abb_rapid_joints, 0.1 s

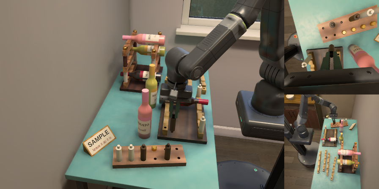R joints -37 36 93 1 51 125, 466 230 174, 0 1 -100, 100 4 0, 9. Torso joints 486. Base. Camera 452 985 757, 15 -82 -55, -98 -19 1
MoveAbsJ [-37.3,35.9,93.0,0.5,50.9,124.9], vmax, fine, tool0;
g_MoveTo 8.7;
Set_torso [485.6];
Set_base [0.0,0.0,0.0];

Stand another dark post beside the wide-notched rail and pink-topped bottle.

MoveAbsJ [-32.2,34.2,92.0,0.2,53.7,120.0], vmax, fine, tool0;
g_MoveTo 0.0;
Set_base [-0.2,0.2,0.0];
